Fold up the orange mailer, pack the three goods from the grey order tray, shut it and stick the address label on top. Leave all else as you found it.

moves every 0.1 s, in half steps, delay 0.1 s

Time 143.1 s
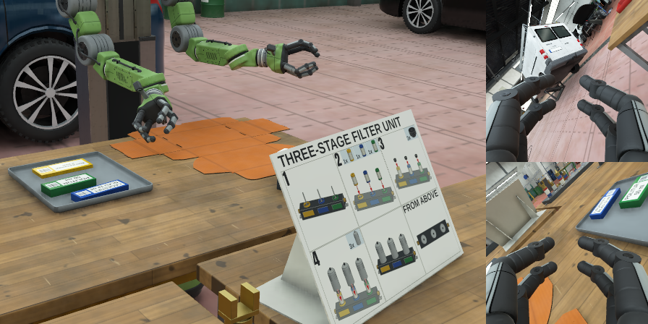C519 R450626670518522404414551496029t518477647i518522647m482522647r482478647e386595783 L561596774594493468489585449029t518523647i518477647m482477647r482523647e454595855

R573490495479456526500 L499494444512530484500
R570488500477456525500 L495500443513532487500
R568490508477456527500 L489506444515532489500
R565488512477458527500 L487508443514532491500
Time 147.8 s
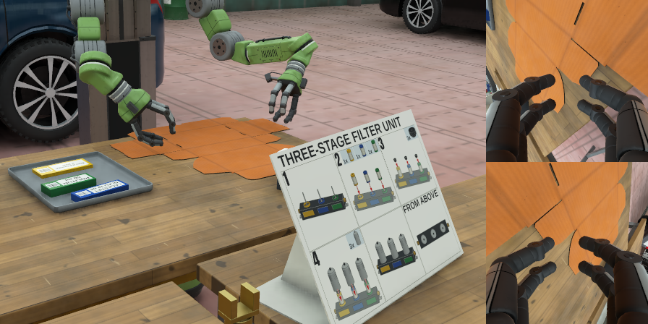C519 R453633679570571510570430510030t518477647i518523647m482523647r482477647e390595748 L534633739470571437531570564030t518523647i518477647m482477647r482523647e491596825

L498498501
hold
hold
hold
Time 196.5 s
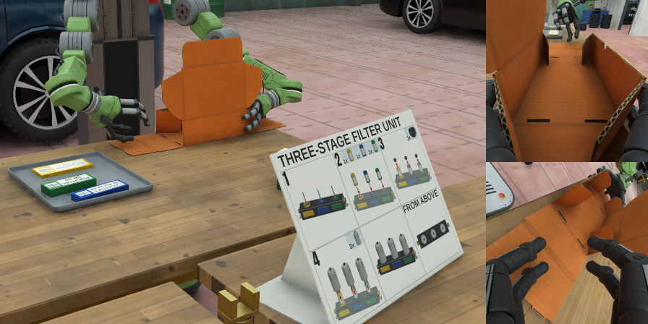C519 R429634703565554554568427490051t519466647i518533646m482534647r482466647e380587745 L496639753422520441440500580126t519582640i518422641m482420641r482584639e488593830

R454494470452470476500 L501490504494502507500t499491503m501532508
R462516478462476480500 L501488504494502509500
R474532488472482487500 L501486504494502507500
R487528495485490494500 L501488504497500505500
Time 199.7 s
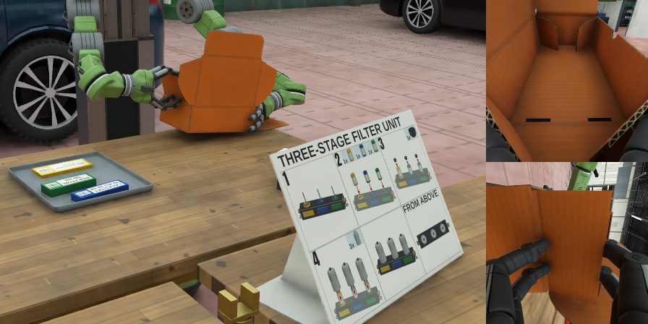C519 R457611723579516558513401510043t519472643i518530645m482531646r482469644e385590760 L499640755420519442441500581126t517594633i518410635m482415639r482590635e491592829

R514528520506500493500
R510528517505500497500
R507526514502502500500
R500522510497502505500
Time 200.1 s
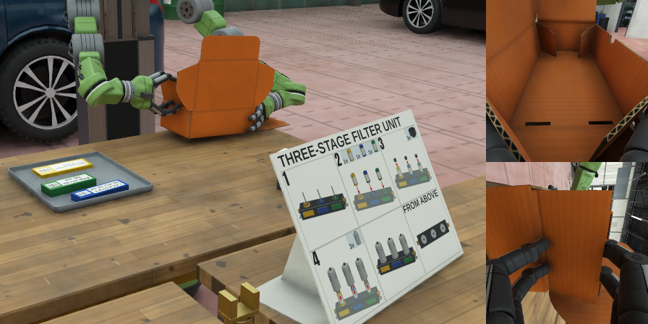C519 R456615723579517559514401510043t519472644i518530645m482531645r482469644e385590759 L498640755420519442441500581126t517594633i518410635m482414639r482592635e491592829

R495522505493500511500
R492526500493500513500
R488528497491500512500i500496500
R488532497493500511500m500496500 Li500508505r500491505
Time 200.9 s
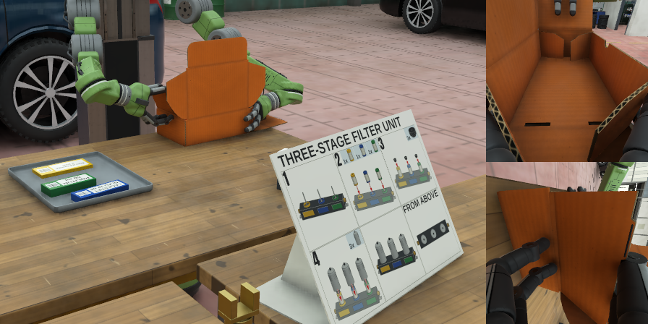C519 R452625720575536555529407522038t519472645i518526645m482526645r482477644e385591759 L496640754420520443442500581126t518589636i518412637m482415639r482590635e489593829

R502518507492500515500t500502500i500493499 Lt500498502i500503502m500501501r500496503
Lt500498501i500502501r500497502
Li500501501m501500500r500497502
R498498501 L498498501500500500500i500501501
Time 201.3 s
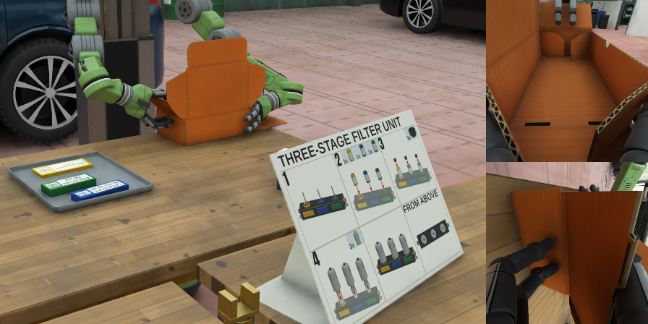C519 R452629720572545553536411526025t519478645i518518644m482519644r482480644e385592761 L496640754420520443442500581126t518590636i518412637m482414639r482591635e489593829

Lt500498502
Rt500504500i500495500m500495500r500505500
Rt500504499
Rt500504499r500506499
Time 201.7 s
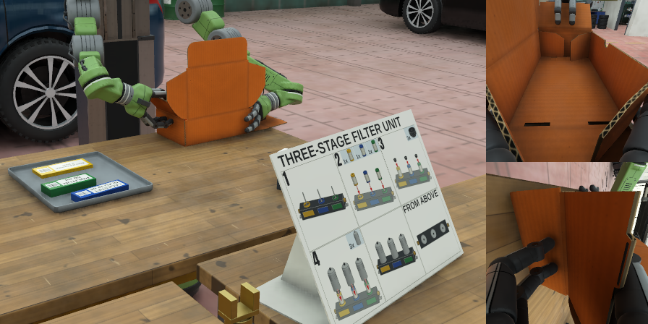C519 R452628720572545553536411526024t519478645i518517644m482518644r482479645e385592761 L496640754420520443442500581126t518590636i518410637m482413638r482591635e489593829

Rt500504499i500496499m500495499r500507498 Lm500501500
Ri500496499 Li500502501m500500501r500498501
R503504505491500512500t500503500r500507499 L499496498500498500500t500498501m500499500
R508508510478498530500i500498500 L499492496500496498500r500499501
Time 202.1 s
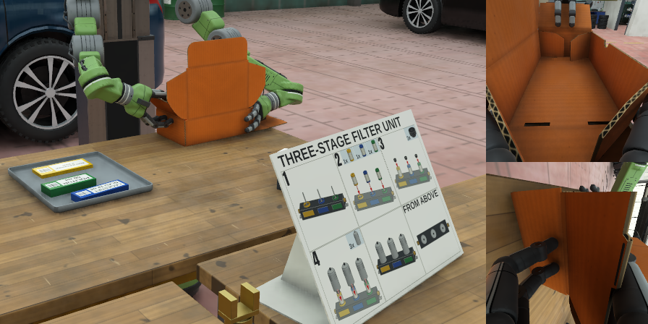C519 R452628720572545553537411527014t519482645i518512644m482512644r482482645e385592761 L496640754420520443442500581126t518591636i518410636m482413638r482591635e489593829

R507510512475498535500t500500501i500501501m500501501r500502501 L499494498500496498500i500501501
R507510512478500532500t500498501i500502501m500502501r500499501 L499496498i500501501
R510510511476500531500t500497501i500503501m500503501r500497502
R512510509475500535500i500504501m500503501r500497501
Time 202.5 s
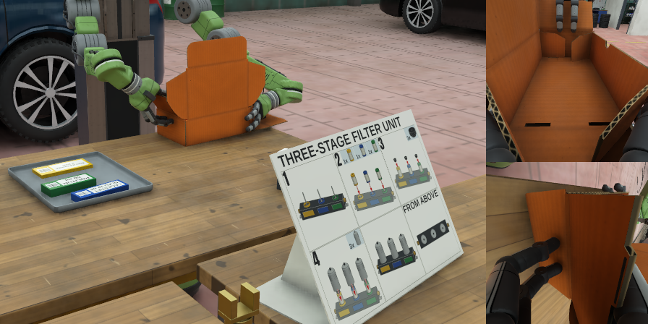C519 R453630721559568543555427540013t519484645i518512644m482513644r482485644e387591765 L496640754421521442441500581126t518591635i518410637m482412638r482592635e488593829

R510510509472500539500t500498501m500503501r500498501
R510508511472498540500i500503501
R510510511469498542500m500502501r500499501
R510512509469500544500 Lm500500499
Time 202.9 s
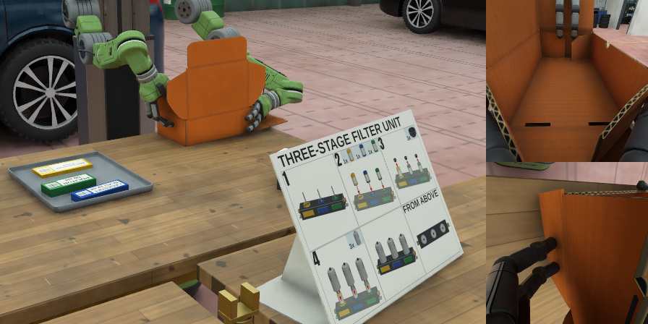C519 R454633722537589528571454553020t519481646i518516645m482516645r482482646e391591769 L496640753421521442441500581126t518591635i518410637m482412638r482592635e488593829

R508514508469502544500i500502501
R506514508470500538500t500501500
R505510505479500526500t500501500m500501500
hold
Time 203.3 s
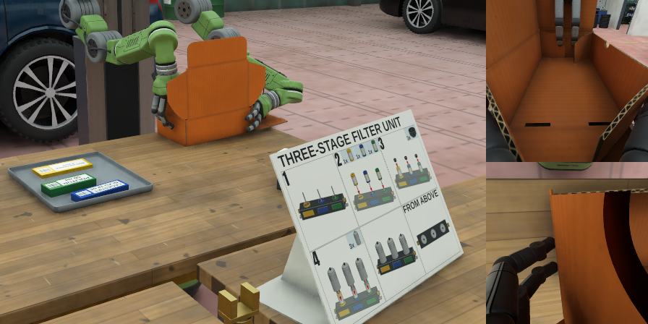C519 R455636723508599506580490559022t519480647i518517646m482517646r482480646e397590772 L496640753421521442441500581126t518591635i518410637m482412637r482592635e488593829

hold
R498502501t500501499
Rt500501500r500501500
Rr500501500
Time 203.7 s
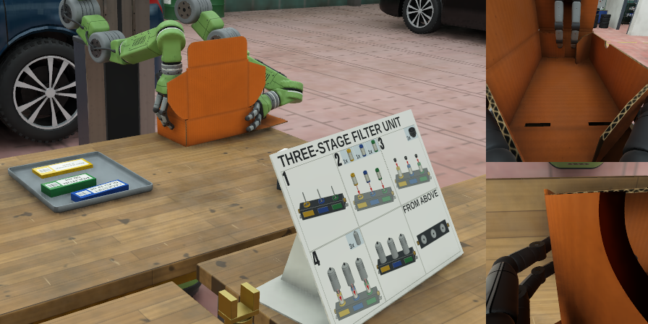C519 R455636723504600502580496559023t519479647i518517646m482518646r482480647e398590773 L496640753421521442441500581126t518591636i518410637m482412637r482592635e488593829

Rt500500501r500499500
Rt500499500i500501500m500501500r500499500
Rt500498500i500503500m500502500r500498500
Rt500497499i500504500m500503500r500497500
Rt500495500i500507500m500506500r500495500
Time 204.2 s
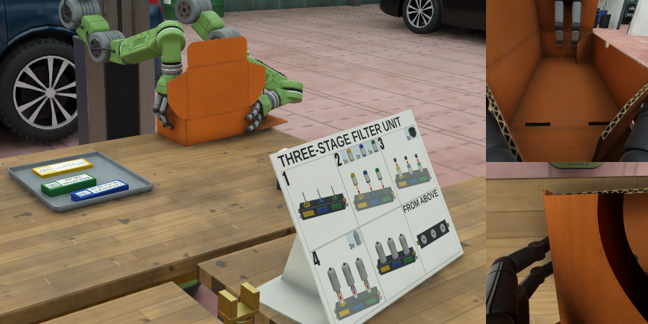C519 R455636723504600503580496559026t519477647i518518646m482519646r482478647e398590773 L496640753421521442441500581126t518591636i518410637m482412637r482592635e488593829

Rt500491499i500514500m500511500r500490499
Rt500491500i500518500m500513500r500490500
Ri500517500
hold
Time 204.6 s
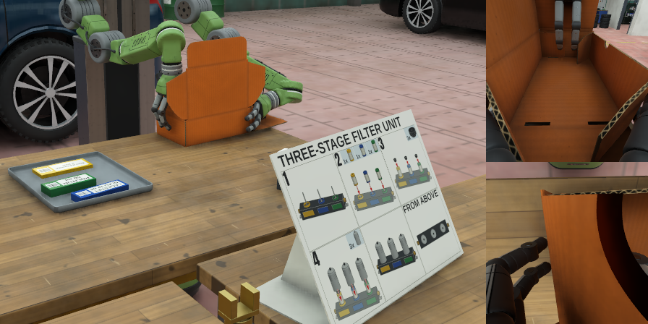C519 R455636723504600503580496559049t519468647i518533646m482530646r482469646e398590773 L496640753421521442441500580126t518590636i518410637m482412637r482591635e488593829

Ri500507500
Ri500498500 Lr500499501
R507500504500496500500i500495500 L495498503500496500500t500499500i500501500
R519498505500492500500i500494500 L494498507500492500500t500501500i500499500r500501500
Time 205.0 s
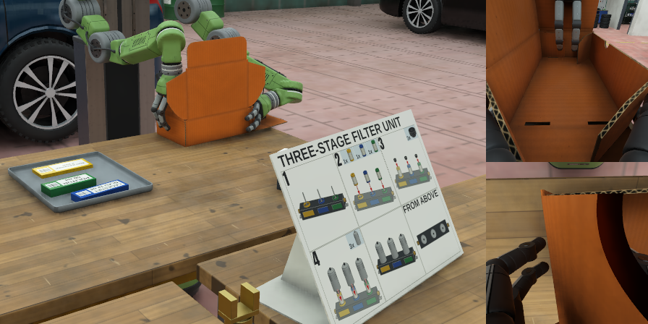C519 R455637723503600503580496560057t519466647i518539646m482534646r482467647e398590773 L496640753421521442440500580126t518590636i518410637m482412637r482591635e488593829

R516478504503494495500i500496500 L495498505500492500500t500502499i500499499m500499499r500501499
R506454501510498486500
R496440499516500477500 L498498501
R493434496522500470500 Lt500499500
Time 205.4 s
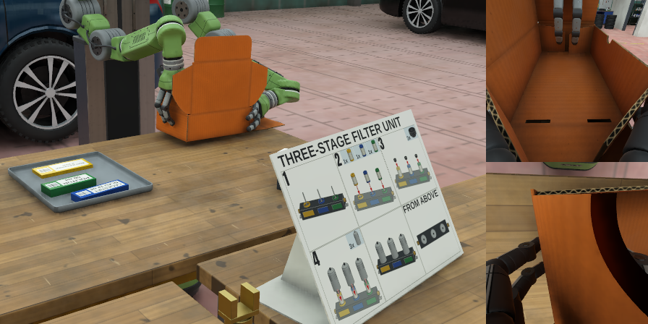C519 R458630724510599508577487562054t519465647i518535646m482534646r482466647e399588772 L496640754424521439437500578126t518593635i518409635m482411636r482592635e485595832

R489438495529500466500
R489442493532500462500 Lt500498501r500499500
R488444491535500457500t500502499e476484472
R486448490536500453500
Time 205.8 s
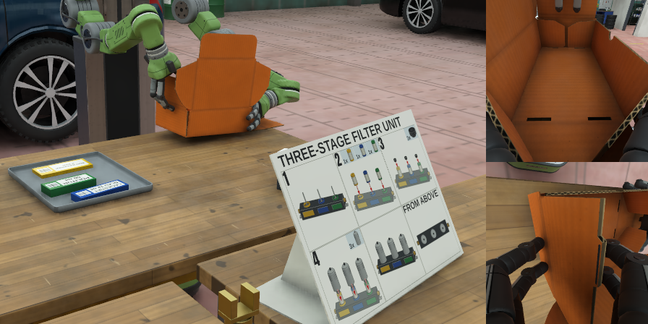C519 R457617723535589528570455556054t519465647i518534646m482534646r482466647e394582768 L496640754424521439437500578126t518592634i518408635m482411636r482592635e485595832

R484458490541500450500 Lt500498501
R482466489544500447500t500502500 Li500502501
R482480489542500446500 Lt500498501i500502502r500501500
R484492490537500449500
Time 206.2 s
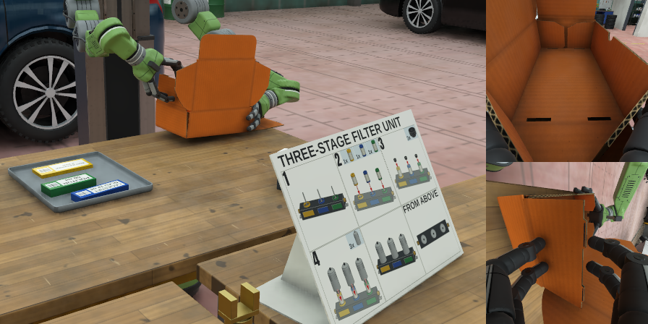C519 R455608721563559550546419536052t519466646i518534646m482534646r482466647e388580762 L496640754424521439437500578126t518591635i518408635m482411636r482591635e485595832

R489498493524500467500 Lt500499501
R496500499512500486500 Lt501499501r500497502
Lt501496503i500507504m500505504r500491505
hold
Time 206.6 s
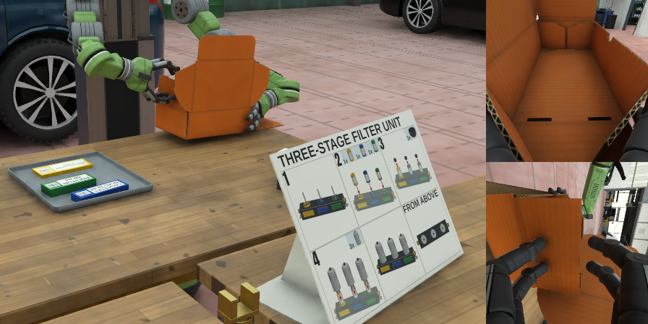C519 R453607719573537558529407523052t519467646i518534646m482534646r482466647e386581757 L496640754424521439437500578126t518591635i518408635m482411636r482591635e485595832

R499498504t500499500 Lt500495503i500508504m500507504
hold
Lm500503501
Lt500497502i500505503m500504502r500493504
Lt500496502i500506503m500505502r500491504
R500502500500498498500 L498502501502500499500t500495502i500508503m500507503r500490505
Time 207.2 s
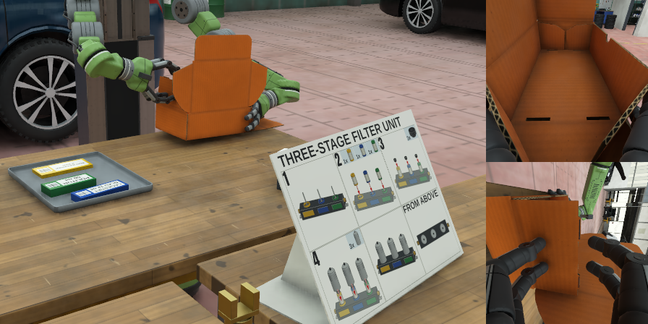C519 R453607720573537558529407523052t519466646i518534646m482534646r482466647e386581758 L496640754424521439437500578126t518588637i518413638m482416639r482588637e485595832

R501506496501494496500 L498506501505500495500t500494503i500509505m500508504r500489506
R501508496503494495500 L499508504506500493500i500510505m500510505r500488506
R502510499505498495500 L499508504506500493500t500494503i500510505m500512505r500486506
R505508505508500492500 L497506503505500495500i500512506m500514506r500485507
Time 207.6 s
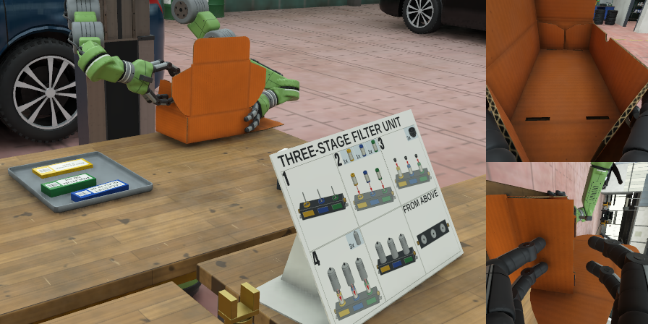C519 R454608719572535561526406523052t519466646i518534646m482534646r482465647e387581755 L496641754424525439437500578126t518586638i518414638m482417640r482587638e484595832

R511502513509500488500 Lt500492504i500513506m500515506r500484507
R516502518512500486500r500502499 Li500514506m500517506r500482507
R520504519512500484500t500501500i500499500m500499500 Lt500491505i500515507m500518507r500481508
R518508519512500486500t500502500i500497500m500497500r500503500 L498502501t499490505i500516507m500520507r500480508
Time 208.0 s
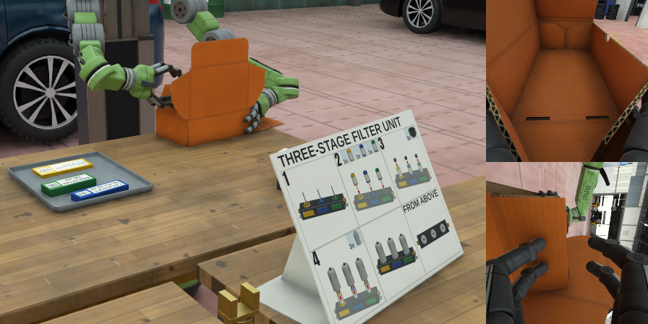C519 R456609721574525563519403516053t519466646i518534646m482534646r482466647e387582754 L496641754425528440437500578126t518586638i518415638m482418640r482587638e484595832

R517512516511500488500t500510498i500485497m500485497r500514497 Lt499489505i500516507m500522508r500478509
R511516513509500490500t500515496i500477494m500477494r500522494 Lt499488505i500517507m500523508r500476509
R508516508t500519495i500472491m500472491r500528491 Lt500487505i501519507m500525508r501475509
R505516505503502497500t500512497i500482495m500482495r500518495 Lt500487506i501520508m500527509r501473510
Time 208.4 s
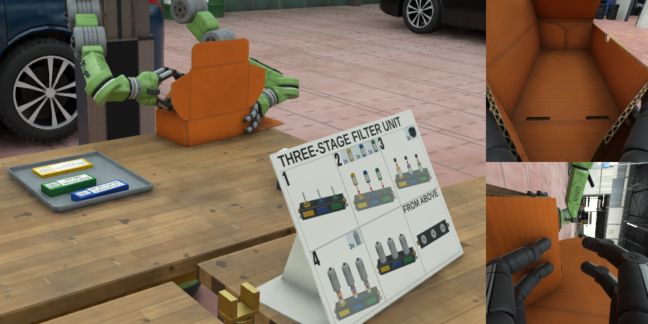C519 R459611723575513565510401509030t519477644i518522644m482522644r482478644e388585754 L496641754425528440437500578126t518585638i518416639m482418640r482586638e484595832

R501514502t500492504i500510505m500511505r500490505 Lt500486506i501520508m500529508r501472510
R498514501t500486506
R496516499t500484507r500480507
R496514501t500488504r500484504
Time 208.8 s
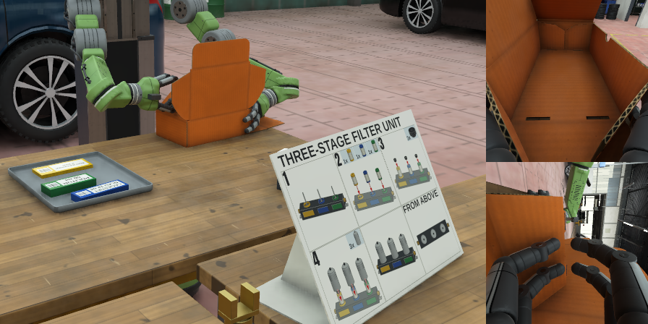C519 R460614724576511564509401507020t519481644i518517645m482517645r482486643e389586754 L496641754425528440437500578126t518585638i518418639m482419640r482586638e484595832

Rm500502501r500485504
Rr500485503
Rr500485502 Lm501530509r501471510
Rt500498501r500485502
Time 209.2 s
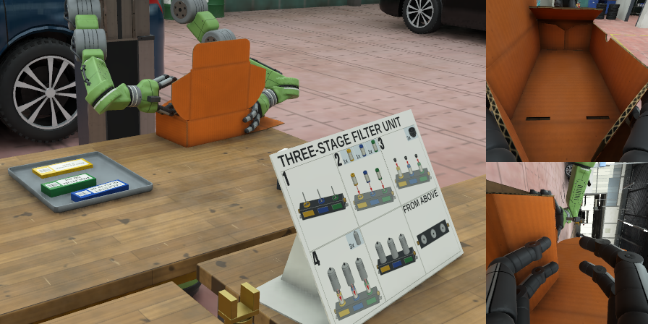C519 R460616724576511564508401508035t519472648i518523646m482524647r482480647e389586753 L496641754425528440437500578126t518585638i518418639m482419640r482586638e484595832

hold
Rt499500500r500485501
R498506501t500501499 Li501518507r501471510
Rt500504499i500499500m500498500r500490501 Lt499487506i501517507m501530509r501473510
R494510499499500504500t500507498i500496499m500495499r500501499 Lt499488506i501516507m501529509r501475510
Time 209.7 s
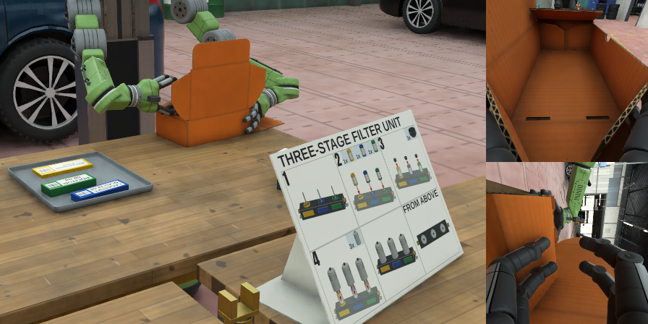C519 R460616724576511564508401508036t518472648i518523646m482524647r482479647e389586753 L496641754425528440437500578126t518585638i518418639m482419640r482586638e484595832

R489514495497500505500t500513496i500488496m500487496r500511496 L498500501t499489505i501515506m501528508r501476509
R484518490491500510500t500503500i500500501m500499500r500496501 Li501513506m501527508r501477509
R481516485488500516500t500499501 Lt500490504i501511505m501523508r501480508
R477518484485500519500i500506502m500506502r500485504 Lt500496502i500505502m500510504r500491504
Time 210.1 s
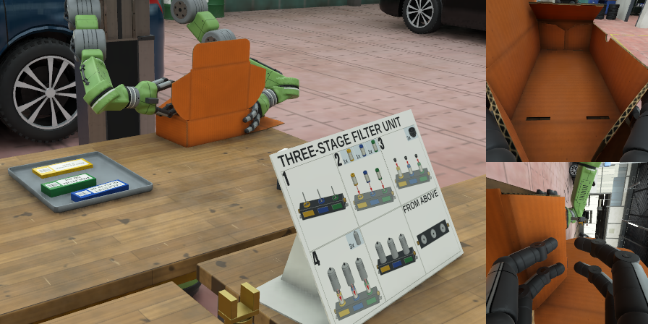C519 R458618722576516563512401511018t518482645i518516644m482516645r482489643e388586753 L496641754425528440437499578126t518586638i518418639m482419641r482587638e484595832

R477524486485498519500t500495501r500486503 Lt500501500i500500501m500499500r500501500
R482530489488498516500r500488502 Lt500501499i500499500m500499499r500501499
R487534495491500512500t500492502r500488503
R492538500493500511500t500490503r500485503
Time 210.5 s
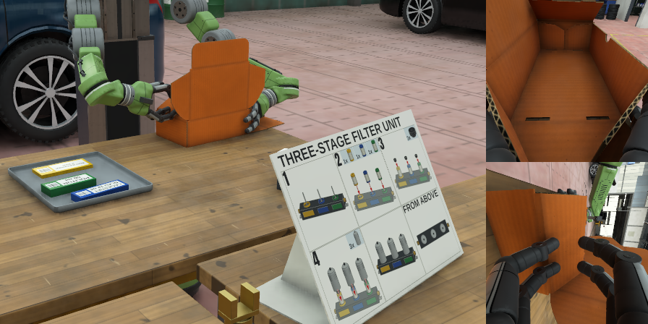C519 R454622718572532561523405521022t518485644i518522646m482521647r482484645e387585752 L496641754425528440437499578126t518587637i518414638m482416639r482588637e484595832

R499540506496500509500t500488504r500485504 Lm500502501
R505522505489500512500t500499500i500499500r500494501 Lt500502500i500499500m500495498r500503499
R504508507483500520500t500502499r500505499 L498498501t501501500i500500501m500499500r500497502
R504502507477500525500t500504499r500508498 Lt501496502i500506503m500506503r500490505
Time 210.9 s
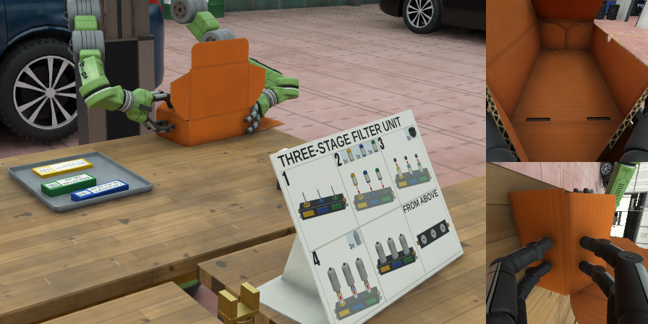C519 R453629718570540559531408526034t518475647i518524647m482524647r482469648e387587753 L496642754425528440437499578126t518588636i518413637m482416639r482590636e484595832

R506502510476500529500i500497500 Lt501496502i500506503m500506503r500492504
R508504510476500529500t500501500i500496500m500497499 Lt500498501i500505503m500503502r500496502
R508506510477500527500m500497499r500502500 Lt500499501i500505503m500503502r500495503
R506508510476500529500 Lr500496503
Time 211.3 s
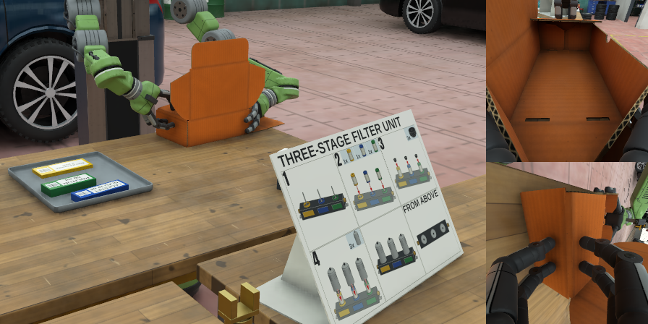C519 R454630719560562551547422540029t518478646i518523647m482523647r482477646e389587759 L496641754425527440437499578126t518587637i518413637m482416639r482588637e484595832

R508508510471500534500i500497500m500498500 Lt500500501i500504502m500502501r500497502
R510510511468500538500 Lt500501500i500501501m500499500r500499501
R508512510468500540500 Lt500501499i500499500m500497498r500499500
R508514510465500543500 Lt499501499m500497498r500501499
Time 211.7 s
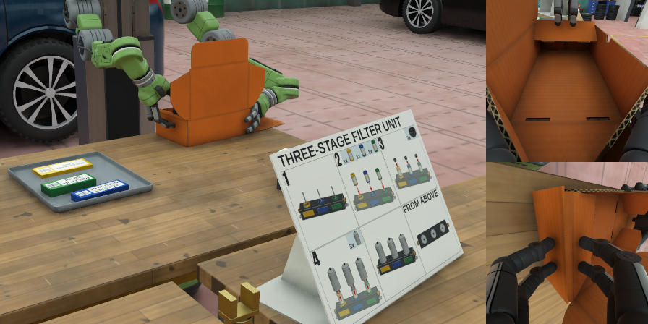C519 R455632720543583536563444554028t518478646i518522647m482522646r482478647e391588764 L496641754425527440437499578126t518589636i518413637m482416639r482589637e484595832

R508514510464500545500 Lr500502499
R506516510465500543500m500498501 Lt500501500i500499500r500500501
R504518507466500537500t500501500 Lt501500501i500502501m500501501r500497502
R502514507477500525500 Lt501499501
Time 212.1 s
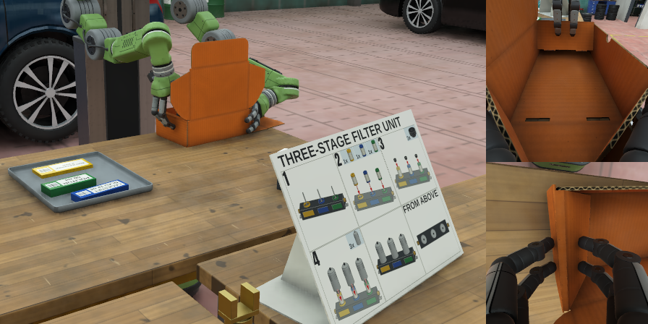C519 R456635721515598513574480564028t518477647i518521647m482522646r482478647e397588769 L496641754425527440437499578126t518590635i518411636m482413637r482590636e484595832

R499506504489502512500i500499500r500501500 Lt500499500i500502501r500498500
R498502501 Li500501500m500499500r500500499
Lt500501499i500499500m500498499r500501499
Rm500500499 Li500501501m500499500r500499501
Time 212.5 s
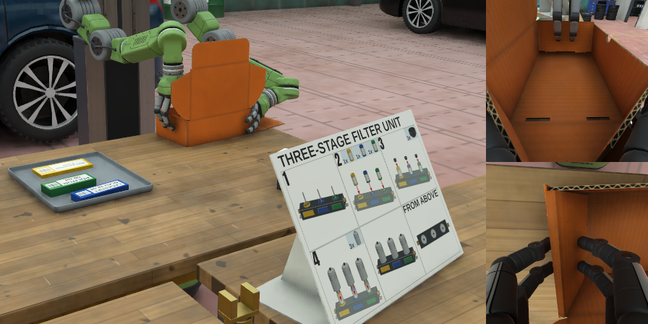C519 R456636721503600502576496565028t518477647i518521647m482521647r482477647e399588772 L496641754425528440437499578126t518590636i518411636m482414638r482589636e484595832

R498508501497500505500t500502500i500501500 Lt500498502i500505503m500504502r500496503
R500520502491500512500i500499500m500497499r500502500 Lt500497502r500495503
R498522501491500512500t500505498i500493498m500492498r500507498 Li500505503
R496518499t500509497i500486496m500486496r500513496 Lt500499500i500502501m500501500r500498501
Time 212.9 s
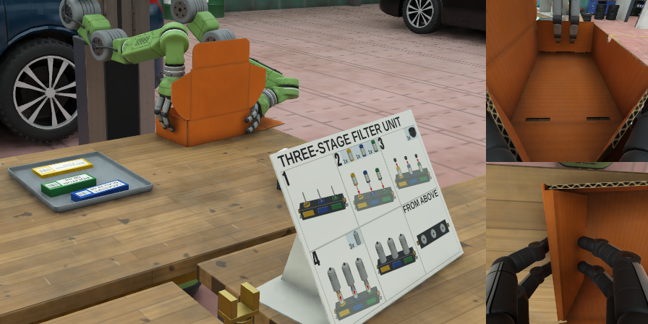C519 R456638721499600499576501565028t518478647i518521647m482521646r482478647e400589772 L496641754425528440437499578126t518590636i518411637m482415639r482589637e484595832

R492514498503500497500t500516494i500477491m500478492r500523491 Li500500501m500499499r500499501
R493510496509500490500t500522490i500471485m500471486r500531484 Lt500501500i500499500m500498499
R492506498512500486500t500521491r500530485
R494500499512500484500t500518492i500479489m500478489r500527486e487508493 Li500502501r500498501
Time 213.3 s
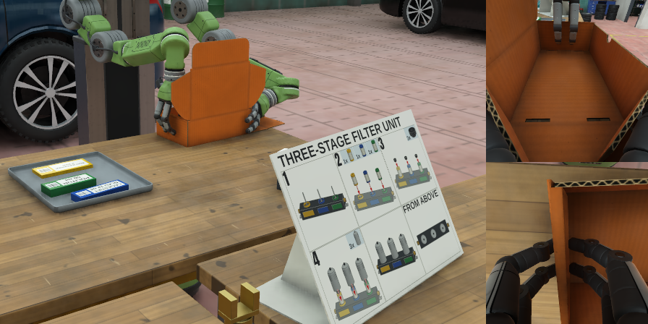C519 R455641720499600500576501565005t518487643i518507642m482508642r482488643e399590772 L496641755425528440437499578126t518590635i518410636m482414639r482590636e484595832

R494500499512500484500 Li500502501r500499501
R493498496512500484500i500478488m500477488r500526487 Lt500499500i500501500m500499499r500499500
R495500497512500484500i500477487m500475486
R496500499512500486500i500475486 Lr500499500
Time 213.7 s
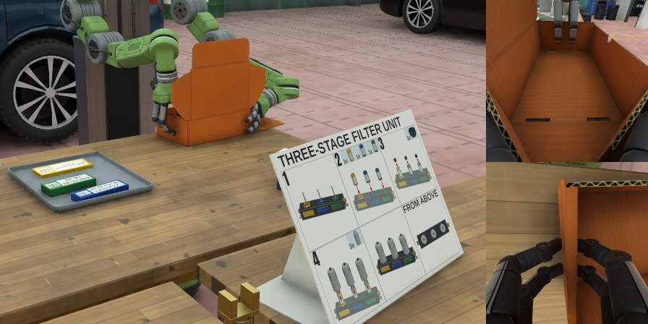C519 R455641719510599508575487565004t518489643i518509643m482509644r482490643e397591770 L496641754425527440437499578126t518591635i518410636m482413638r482590636e483595833

R496500499 Lr500499501
Lt500497502i500505503m500504502r500495503
R500502502495500505500 Lt500496503i500507504m500507504r500492505
R501506504486500515500i500474485m500473485r500524488
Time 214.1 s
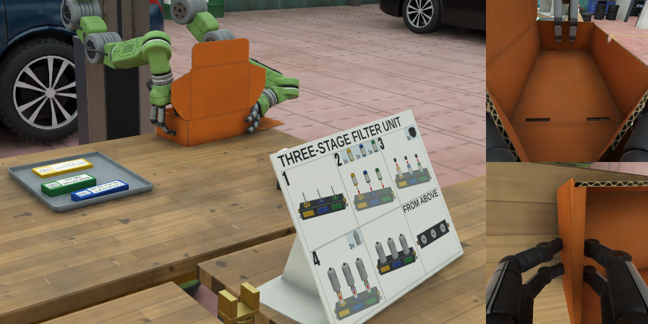C519 R454641719515598513574480564004t518490643i518509644m482509644r482490643e396591770 L496641754425528440437499578126t518590635i518410636m482413638r482590636e483595833

R501508504483500520500 Lr500494503
R501512504483500520500 Lt500499501i500502502m500501501r500497502
R501510502488502514500 Lt500500499i500501501m500499500r500498501
R500506502 Lt500501499i500500501r500499500
